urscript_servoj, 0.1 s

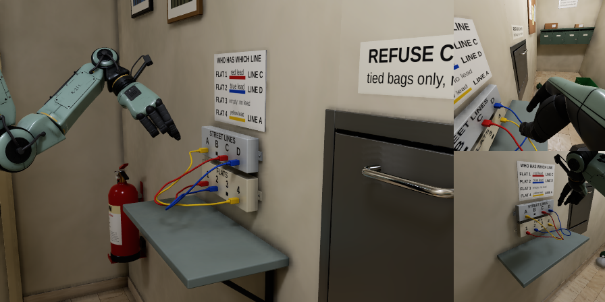R joints -42 9 120 -54 -112 108, 536 164 277, 59 9 -80, 12 -99 -3, 15, tips 19 32 149, 20 80 150, 8 52 90, -13 49 80. Torso joints 806. Camera 428 -977 434, 21 96 -18, 98 -22 0
servoj([-0.7346, 0.1651, 2.0955, -0.9478, -1.9585, 1.8934])
rq_move(223)
set_thumb([0.019, 0.032, 0.149])
set_index([0.020, 0.080, 0.150])
set_middle([0.008, 0.052, 0.090])
set_ring([-0.013, 0.049, 0.080])
set_torso([0.806])

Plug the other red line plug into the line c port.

halt
